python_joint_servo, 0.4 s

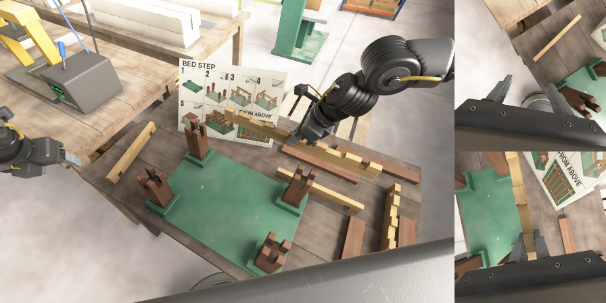R joints 105 56 -114 125 -53 -7 -73, 485 -269 227, 26 31 -92, 76 -65 0, 18. L joints 112 56 -114 130 -74 -13 -13, 478 354 257, 34 3 -94, 8 -100 0, 72. Torso joints 790. Base. Head -10 53. Camera 123 -13 698, 59 -10 -80, -17 -98 0
right.servo_j([1.833, 0.969, -1.983, 2.178, -0.933, -0.115, -1.281])
right.gripper.move(0.018)
left.servo_j([1.957, 0.974, -1.981, 2.266, -1.287, -0.232, -0.235])
left.gripper.move(0.072)
torso.move(0.790)
base.move(0.000, 0.000, 0.000)
head.move(-0.175, 0.926)

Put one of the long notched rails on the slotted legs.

right.servo_j([1.838, 0.693, -1.921, 2.158, -0.959, -0.152, -1.019])
right.gripper.move(0.000)
left.servo_j([1.952, 0.975, -1.982, 2.266, -1.284, -0.237, -0.237])
torso.move(0.793)
